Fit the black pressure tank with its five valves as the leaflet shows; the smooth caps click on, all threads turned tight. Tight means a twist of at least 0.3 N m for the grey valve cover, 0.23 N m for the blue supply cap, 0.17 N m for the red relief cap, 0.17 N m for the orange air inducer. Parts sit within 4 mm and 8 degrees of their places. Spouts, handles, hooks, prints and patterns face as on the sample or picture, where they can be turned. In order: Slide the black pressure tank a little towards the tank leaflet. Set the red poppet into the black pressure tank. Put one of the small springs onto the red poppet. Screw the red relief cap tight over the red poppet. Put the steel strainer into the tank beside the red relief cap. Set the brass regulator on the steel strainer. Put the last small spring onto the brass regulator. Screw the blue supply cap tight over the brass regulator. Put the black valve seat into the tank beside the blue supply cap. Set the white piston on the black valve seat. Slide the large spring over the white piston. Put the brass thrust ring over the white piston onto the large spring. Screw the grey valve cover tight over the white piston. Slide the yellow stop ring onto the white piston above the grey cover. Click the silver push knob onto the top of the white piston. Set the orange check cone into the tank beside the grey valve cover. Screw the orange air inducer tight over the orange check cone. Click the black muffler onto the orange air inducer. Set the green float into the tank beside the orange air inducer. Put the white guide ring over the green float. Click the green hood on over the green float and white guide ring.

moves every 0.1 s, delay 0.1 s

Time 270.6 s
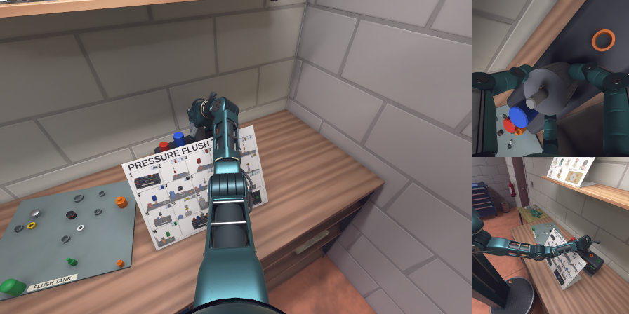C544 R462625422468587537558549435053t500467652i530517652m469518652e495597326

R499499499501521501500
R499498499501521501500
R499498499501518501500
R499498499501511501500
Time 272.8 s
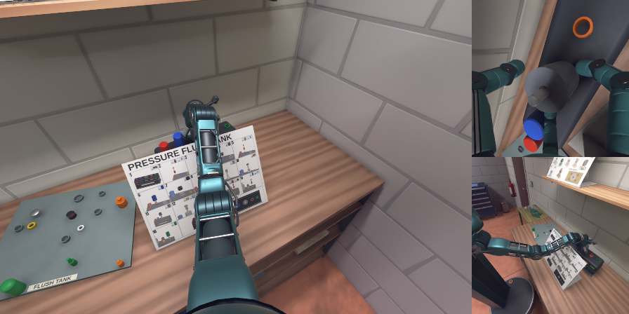C544 R462623422483587547530550418074t500454653i539522653m461522652e487606320

R500464501501499500500
R500455500
R498453499500497500500
R493455499500496500500
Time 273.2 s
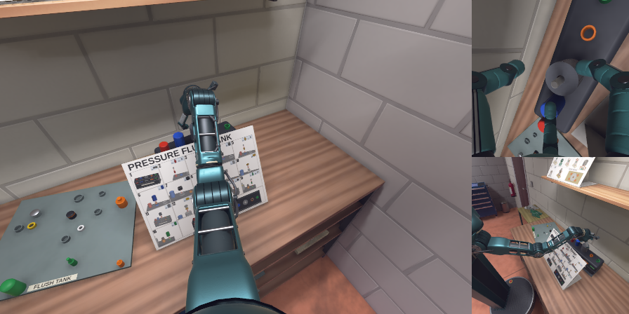C544 R462608423482586547531551419074t500454652i539522653m461523652e487601323

R481462499501495501500
R469469498502494501500
R460473497502493501500
R456475496502492501500
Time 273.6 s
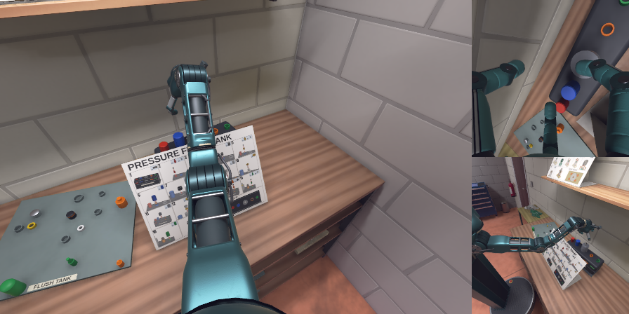C544 R452593422478585547537552423074t500454652i539522653m461523652e483591327

R456476496502491501500
R457477496502490501500
R461480497502491501500
R467486498501493501500
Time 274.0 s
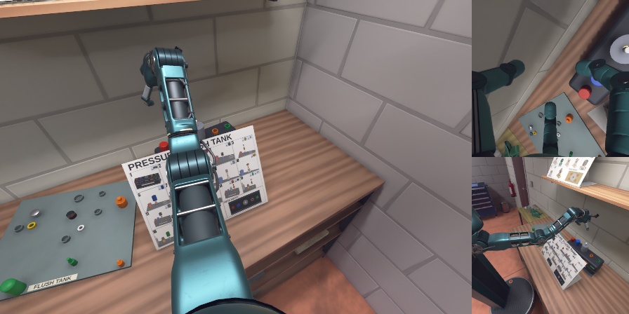C544 R434583421471584546546555430074t500454652i539522653m461523652e476581328

R477497499501495501500
R487506499501497501500
R496507500
hold
